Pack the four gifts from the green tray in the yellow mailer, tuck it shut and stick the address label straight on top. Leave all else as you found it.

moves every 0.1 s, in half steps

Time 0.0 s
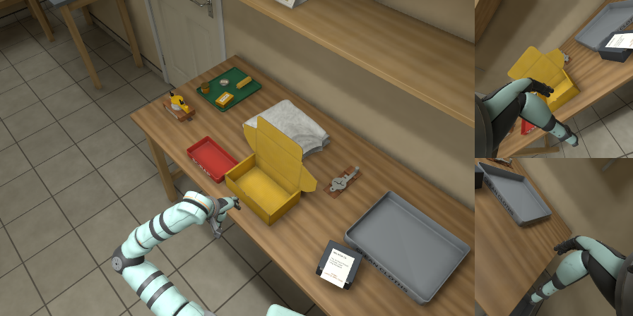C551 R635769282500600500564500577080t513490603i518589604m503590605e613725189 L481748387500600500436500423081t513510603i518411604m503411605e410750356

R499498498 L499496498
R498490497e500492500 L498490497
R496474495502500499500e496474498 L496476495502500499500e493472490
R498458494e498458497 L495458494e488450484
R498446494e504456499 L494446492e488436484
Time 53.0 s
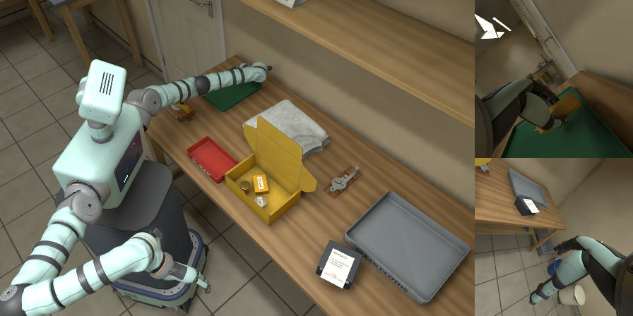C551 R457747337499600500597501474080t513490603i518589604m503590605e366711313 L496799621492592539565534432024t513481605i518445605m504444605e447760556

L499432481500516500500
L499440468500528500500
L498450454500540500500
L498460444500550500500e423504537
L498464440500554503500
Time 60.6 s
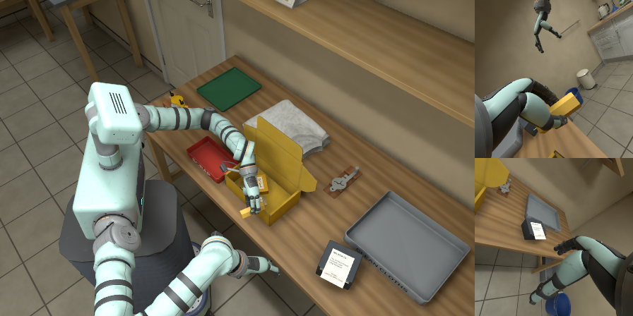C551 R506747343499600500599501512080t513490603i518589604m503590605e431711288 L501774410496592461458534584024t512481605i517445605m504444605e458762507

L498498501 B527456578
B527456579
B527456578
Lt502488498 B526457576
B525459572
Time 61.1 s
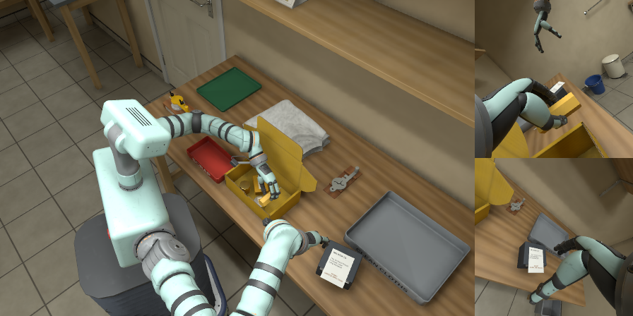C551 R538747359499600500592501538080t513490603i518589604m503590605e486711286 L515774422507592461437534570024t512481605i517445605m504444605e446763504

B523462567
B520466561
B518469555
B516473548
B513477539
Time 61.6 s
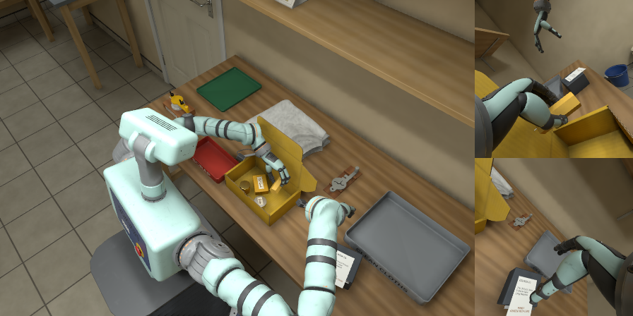C551 R564747382499600500579501561080t513490603i518589604m503590605e527711296 L525774437517592464421534551024t513481605i517445605m504444605e438762499

B509482530
B506488521
B504494512
hold
hold
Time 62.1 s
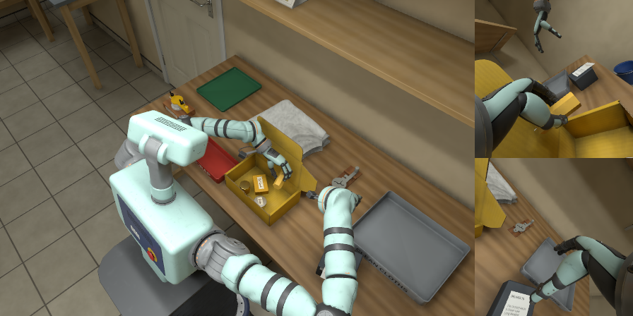C551 R569747390499600500575501566080t513490603i518589604m503590605e539711301 L527774442519592466418534545024t513481605i517445605m504444605e436762497

hold
hold
hold
hold
hold
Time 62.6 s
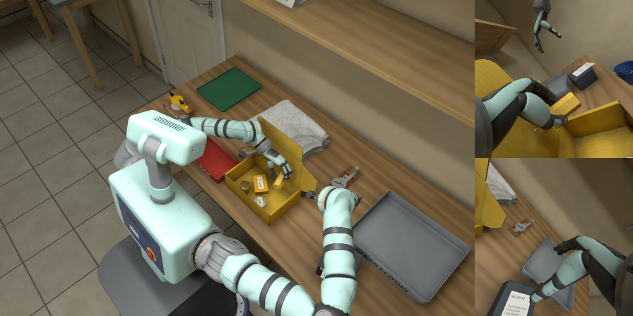C551 R569747389499600500575501566080t513490603i518589604m503590605e538711301 L527774442519592466418534546024t513481605i517445605m504444605e436762497

hold
L496522501
L497548500
L497562500
L496568501
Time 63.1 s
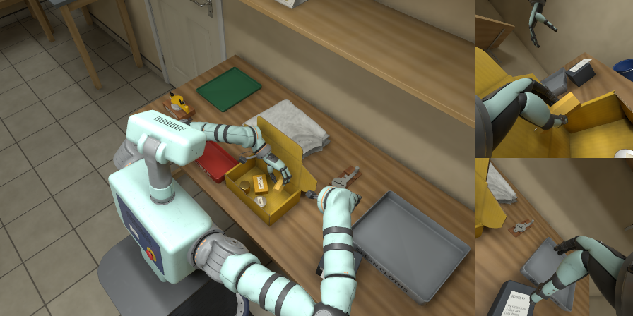C551 R569747390500600500575501566080t513490603i518589604m503590605e538711301 L527783442519592465418534546024t513481605i517445605m504444605e434768495

L496568501
L496568501
L494568499
L496564501
L498552501
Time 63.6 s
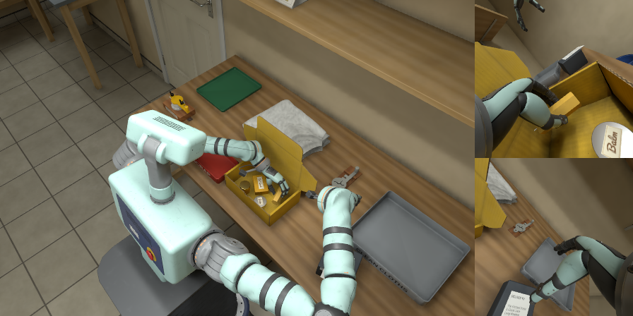C551 R569747390500600500575501566080t513490603i518589604m503590605e538711301 L527801442519592465418534546024t513481605i517445605m504444605e430778489

L497540500
L497530500t500488497m499504499
L496524501
L497512500
L497502500
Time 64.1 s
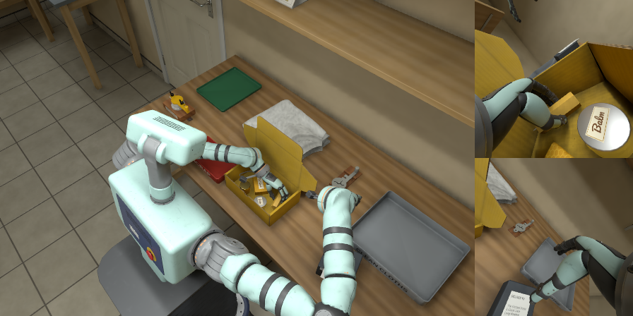C551 R569747390500600500575501566080t513490603i518589604m503590605e538711301 L527812442519592465418534545024t512480605i517445605m503444605e429782486

hold
hold
Lt501491498i500505499m501503499
Lt500497500i500502500m500501500
Lt500501500i500499500m500499500
Lt500501500i500499500
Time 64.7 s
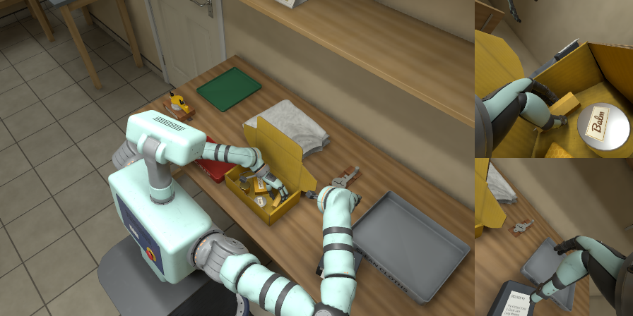C551 R569747390500600500575501566080t513490603i518589604m503590605e538711301 L527812442519592465418535545026t512482605i517444605m503443605e429782486

Lt500502500i500498500m500498500
Lt500502500i500498500m500497500
Lt500505500i500493500m500493500
Lt500506500i500492500m500493500
Lt501506500
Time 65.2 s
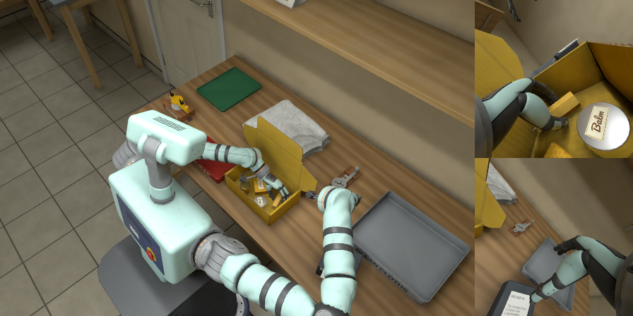C551 R569747390500600500575501566080t513490603i518589604m503590605e538711301 L527812442519592465418534546036t512485605i517437606m503436605e429782486

Lt501505500
Lt501505500m500499500
hold
L497494500
L497468500
L497436500t500502500
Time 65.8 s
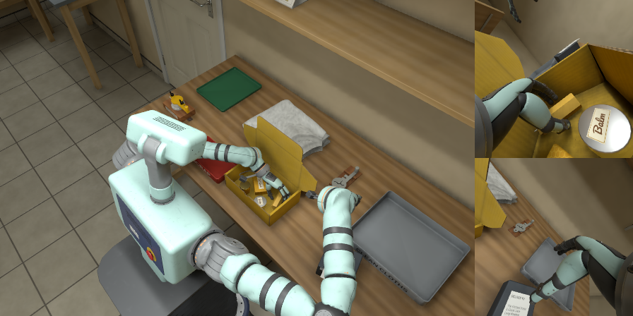C551 R569747390499600500575501566080t513490603i518589604m503590605e538711301 L527811442519592466418534546043t513489604i517434605m503434605e430781487

L497414500t500498500
L494406502502502499500
L476406511509502496500e495458534
L455412520516500491500
L435428533522502489500
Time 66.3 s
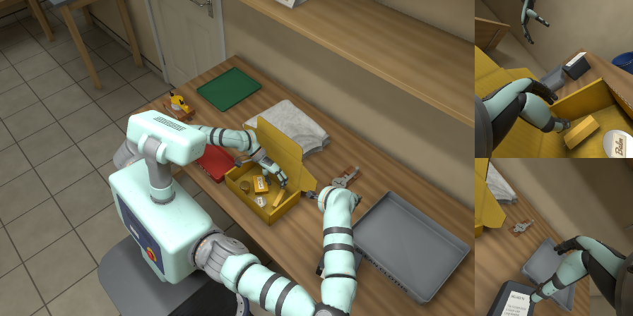C551 R569747390499600500575501566080t513490603i518589604m503590605e538711301 L522786444523593472419534548042t513488605i517434605m503434605e428769497

L420444547526504488500
L418458561523504488500
L421472571516504491500
L425484580510506493500
L430492584504506495500e404482508
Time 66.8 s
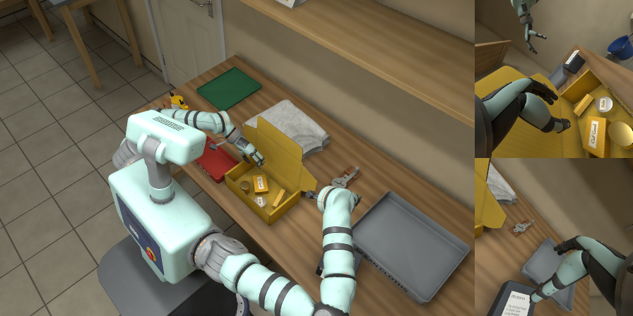C551 R569747390499600500575501566080t513490603i518589604m503590605e538711301 L501775462532594488425533557042t513488605i517434605m503434605e405759507

L432494587502506496500e411484501
L432494590503506498500e418482496
L436496592506506495500
L439498592512506493500
L446502592520504493500
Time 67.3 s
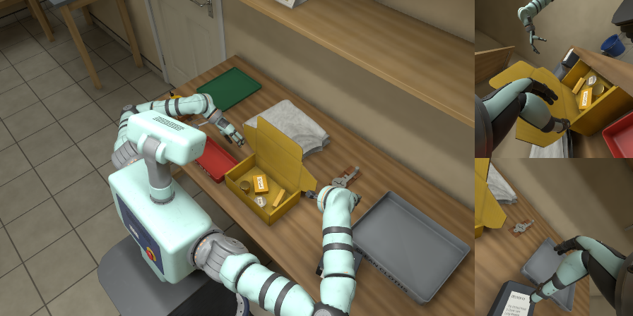C551 R569747390500600500575501566080t513490603i518589604m503590605e538711301 L484774487536593492430533563042t513488605i517434605m503434605e382754505

L454502589521502492500
L462502573518502494500
L472502553515502497500
L486500528509500498500
hold
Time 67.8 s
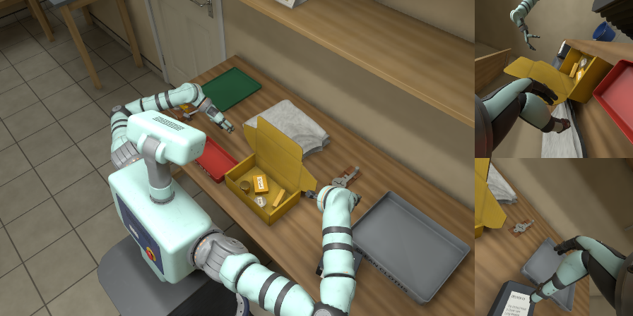C551 R569747390500600500575501566080t513490603i518589604m503590605e538711301 L476775505541591504432527569042t513488605i517434605m503434605e375753503

L497498500502500499500
hold
hold
hold
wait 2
L500498497
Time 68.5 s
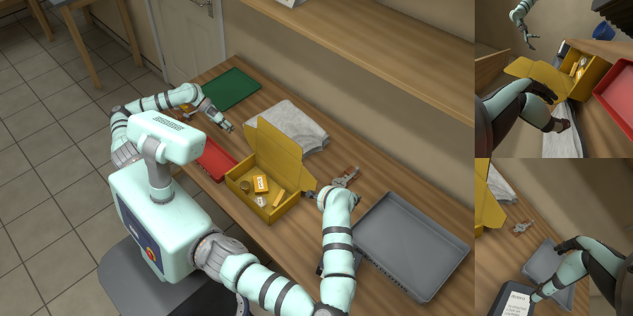C551 R569747390500600500575501566080t513490603i518589604m503590605e538711301 L476775505541591505432527569042t513488605i517434605m503434605e375753503

hold
hold
hold
R498492497 L499492498
R498480497e503490500 L498478497e503488498
R498464497502500499500e503480500 L496464498e502476493
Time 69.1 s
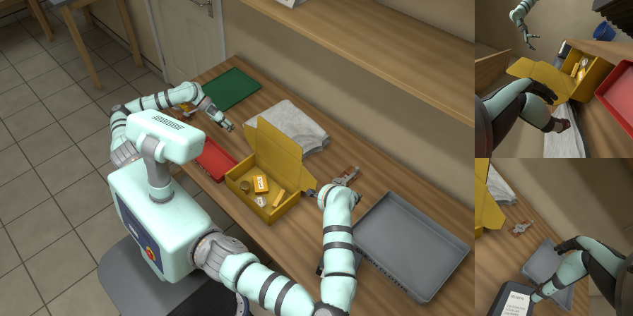C551 R569744390500600500575500566080t513490603i518589604m503590605e538710301 L476772505541591505433527569042t513488605i517434605m503434605e375752503

R496452495e503472500 L496452498502500499500e504466492
R496446495e505470504 L498444497e506462495
R498448497e506470505 L499448498e506460495
R500454500e504468505 L499456498e505462494
R500458500e504466505 L500456500e505462494
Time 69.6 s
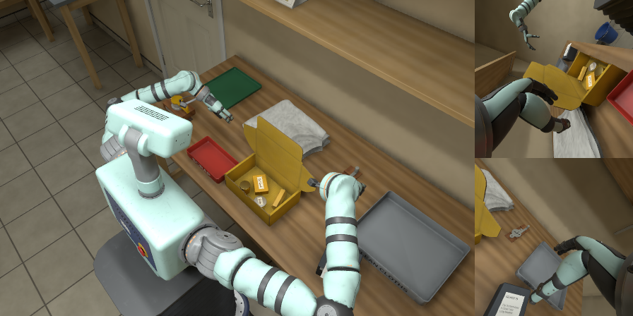C551 R569730389500600500575500566080t513490603i518589604m503590605e539701301 L476759504541591505433527569042t513488605i517434605m503434605e376741501

R500458500e502464503 L498458501e505462494
R499458498e501462504 L499458498e505462494
R497456500e501460504 L499456498e506462495
R499462498e501462504 L499462498e506466495
R500474500498500501500e500466503 L499474498498500501500e505472494
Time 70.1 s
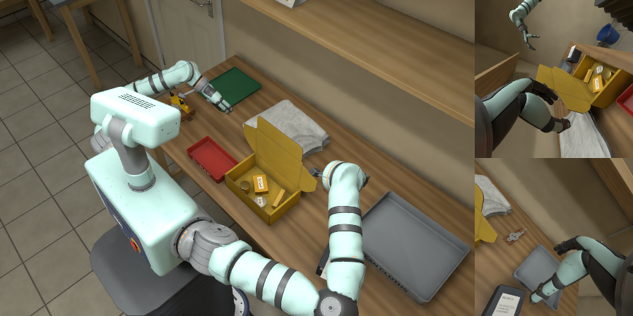C551 R569719389500600500575500566080t513490603i518589604m503590605e539690302 L476748504541591505433527569042t513488605i517434605m503434605e377730499

Re501480502 Le504486495
hold
hold
hold
hold
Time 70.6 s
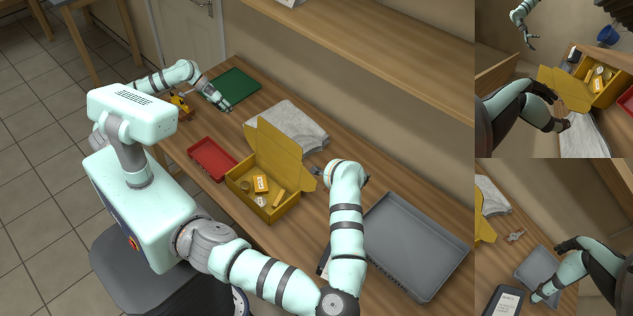C551 R569719390499600499575501566080t513490603i518589604m503590605e539687302 L476748505541591504432527569042t513488605i517434605m503434605e377728499

R493508508497510502500t500502501i500498501m500498500 L500496497502502499500t500498500i501501500m500501500
R489522518492522506500t500507501i500493501m500492500 L503498498502504499500t500496500i500503500
R487528527489528506500t500511501i500489501m500488500 L504500499502506499500t500498500i500501500
R485532531488532507500t500513500i500488500m500488500 L504498499502506499500
R484536532487534509500t500512500i500489500m500488500 L503498498502506499500
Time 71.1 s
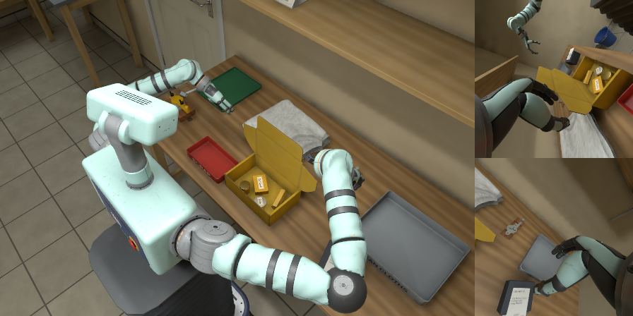C551 R566727396492599492588511546061t513503605i518576605m503577605e545691313 L478748504542591504436526572038t513486605i517435605m503435605e379729499

R484534529487534509500t500512500i500489500m500488500 L502498496502506499500
R485532526488532507500t500504500i500498500m500499500e521500566 L504498495500508497500
R485532526488532507500t501514498i500492499m500497499e516494565 L505498494502508496500
R486528525488534507500t500504500i500496500m500495500e513496565 L505498494503508498500
R488524521489534508500i500496500m500495500e509488563 L505498496503508498500
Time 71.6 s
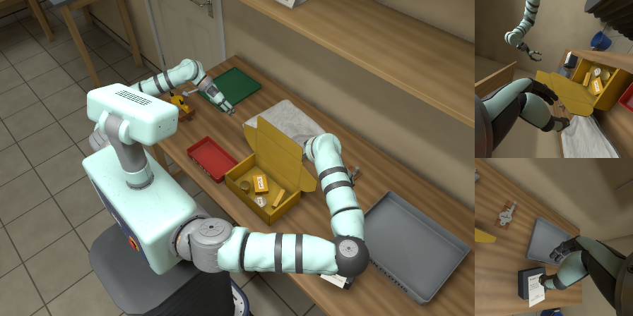C551 R562737404480597484597522514038t513515604i518565605m503567605e551692331 L479749503544590502442526577038t513486605i517435605m503435605e381730499

R489520518489532508500t500501500i500498500m500499500e505486554 L506500495502508499500
R490516517488534507500t501513498i500491499m500498499e503484555 L506500495502508499500
R492512513488534507500t500499500i501500500m500499500e501488552 L506498495502508496500
R493510510490532507500i500502500e500490547 L506498495502510496500
R493506508490534507500t499493501e496486542 L506500495503510498500e513504501
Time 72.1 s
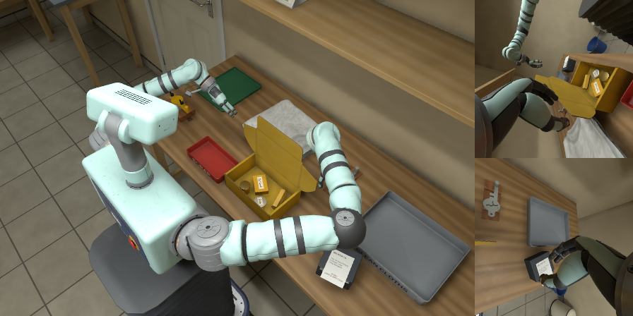C551 R560741408467593482593529479036t513516604i518563605m503565605e551688345 L482749503546589500450526582038t513486605i517435605m503435605e385731499

R494502505488534507500 L506500495503508498500e516504501
R495500504488534507500i500501500e493486538 L506500495502508499500
R497498502489534506500 L506498495503508498500
R496498501489534506500 L507500492503508498500
R496496501489534506500 L508498494503508498500
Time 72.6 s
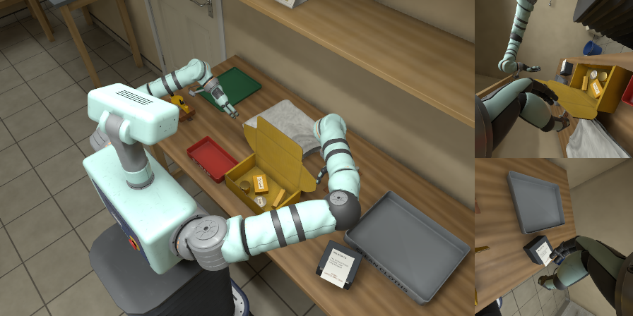C551 R558742410457589484581530449038t513514605i518565605m503565605e550685354 L483750502548588499456525586038t513486605i517435605m503435605e388733500

R497498500489534506500e491488532 L506498495503510498500
R496496501490534507500 L506498495502510499500
R496496501490534507500 L506500495500508497500
R496498501489534506500 L506500495503508498500
R494498499488534507500e491498529 L508498494503508498500
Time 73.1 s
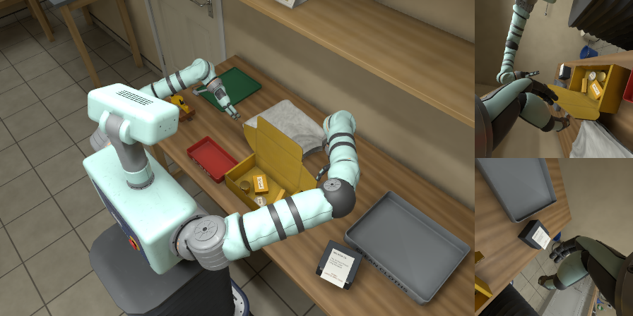C551 R557742411446584492554527421038t513514605i518565605m503565605e548683362 L486751501550587496465524591038t513486605i517435605m503435605e392733500

R494498499488534507500 L508498494503508498500
R496498498489534506500 L505500494503508498500
R496498498489530506500e491498524 L505500494502508499500
R497496500495518504500 L502498496502506499500
hold
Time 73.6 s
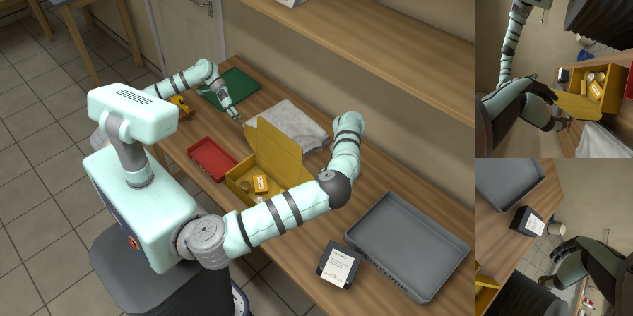C551 R556742412441581499532522408038t513514605i518565605m503565605e546683367 L488752500551586494472523593038t513486605i517435605m503435605e395733500

R498498497500502500500 L499496498
hold
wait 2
R499496496
R498496494
R496496495
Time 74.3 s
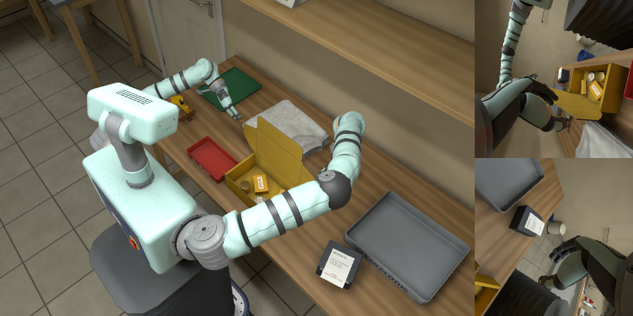C551 R556742411441581499531522408038t513514605i518565605m503565605e546683366 L488751500551586494471523593038t513486605i517435605m503435605e396733500

hold
hold
hold
R496498498495514504500e493496518 L502498496500504500500
R494498499489530506500 L506500495502508499500
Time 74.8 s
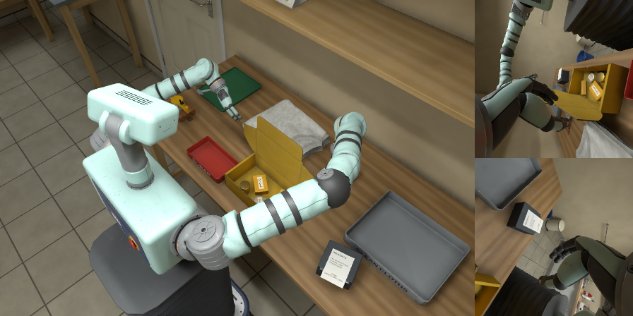C551 R556742411440580502524520405038t513514605i518565605m503565605e546682367 L488752500551586493473523594038t513486605i517435605m503435605e396733500

R497496500489534506500e493502520 L508500494502508496500
R497496500489534506500e492500523 L508498494502508496500
R493498498489534506500 L506500495503508498500
R493498498489534506500 L506502495503508498500
R494498499490534507500 L506500495503510498500
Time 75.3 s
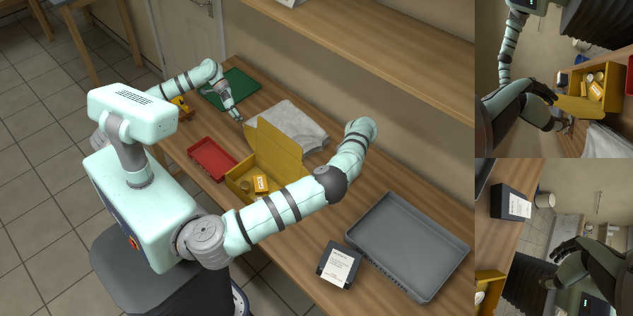C551 R555741412438577514490510401038t513514605i518565605m503565605e545683371 L490753499552585491482521596038t513486605i517435605m503435605e400734500

R493500500490536507500e499512508 L506500495502510499500e513498498
R493500500489536506500 L508498494502508499500e519498499
R492500503489534506500 L506498495503508498500
R494502505492534506500 L505500494503508498500
R494504505492534506500 L507500492503508498500
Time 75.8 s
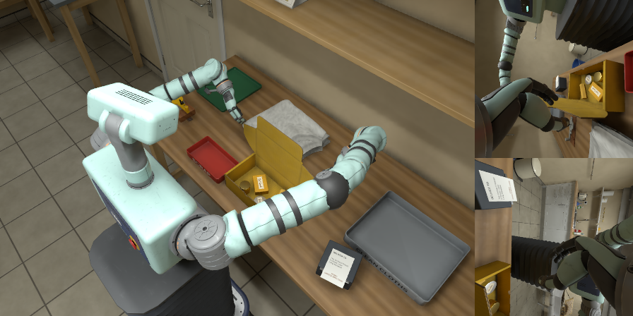C551 R554742415440575527457499410038t513514605i518565605m503565605e546687370 L493753498553584488490520598038t513486605i517435605m503435605e404733499

R495504506491536504500e507522485 L508500494503508498500
R494506509492536503500e507520482 L506500495502510499500
R494508512494536502500 L506498495502510499500
R493510515494536502500 L506498495503508498500
R495512516494538502500 L506500495502508496500
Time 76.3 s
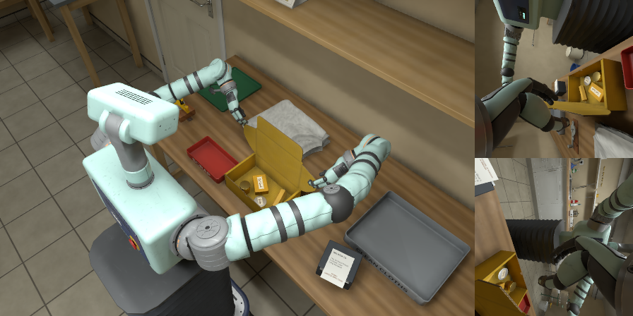C551 R553745419450576541429492430038t513514605i518565605m503565605e549693364 L495754498554583486499518598038t513486605i517435605m503435605e408733499

R494512519494538502500 L505500496503508498500
R494512519496536501500 L505500496502508499500
R495512521496536501500 L506500495502508499500
R497512520496538501500 L506498495503506498500
R495512521496538501500 L503498498503506498500
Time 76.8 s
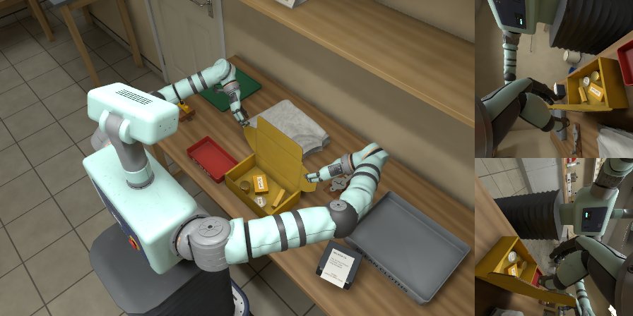C551 R553749425465578551411488456038t513514605i518565605m503565605e551699356 L497755497554582483506516599038t513486605i517435605m503435605e412732498

R495512521496536501500 L502498496502506499500
R495512521496536501500 L502498496502504499500
R495514521494536499500 L503498498502504499500
R495512521494536499500 L503498498502504499500
R495508516496530501500 L502498496500504497500
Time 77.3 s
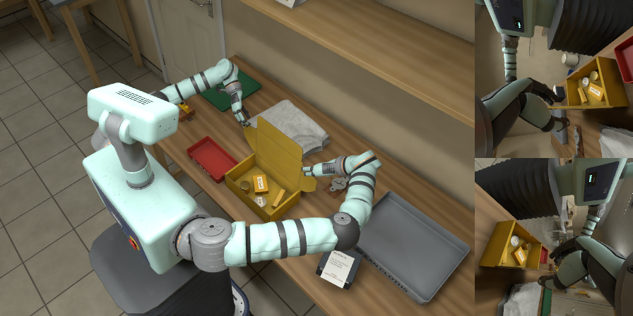C551 R553754433485581556401487493038t513514605i518565605m503565605e552702350 L498755496554582482511514598038t513486605i517435605m503435605e415732498

R496506511498520501500 L500498497500504497500
R496502505500510500500 L499498498500502500500
R498498501500504500500
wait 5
R497496500
hold
hold
hold
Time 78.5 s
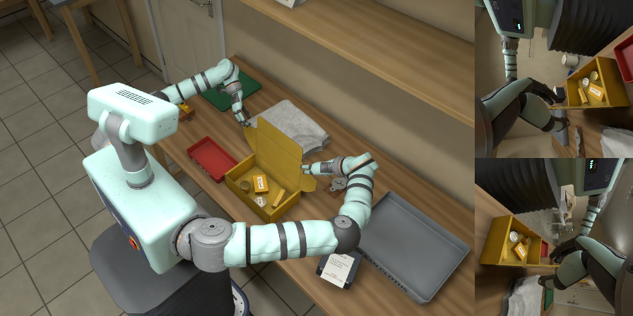C551 R553755434488582557401486500038t513514605i518565605m503565605e552703348 L499755496554582481513514598038t513486605i517435605m503435605e415732498

R496512498 L499514498
R498528497 L499528498
R499534498 L499532498
R499532498 L499532498
R499530498 L496530498
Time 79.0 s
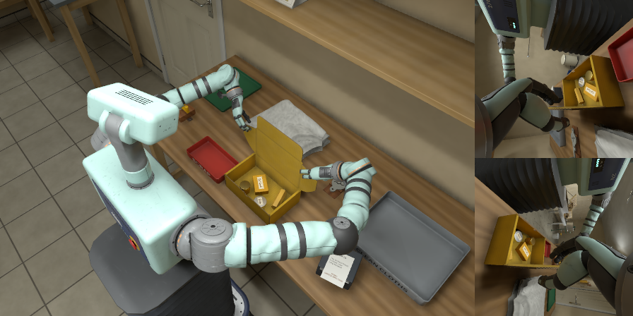C551 R553762434488582557401486500038t513514605i518565605m503565605e551707349 L499763497554582481513515598038t513486605i517435605m503435605e416735496

R498526497 L498524497
R496512498 L499512498
L499502498
hold
hold
Rt500503500i500498500m500497500 Lt500498500i500503500m500503500
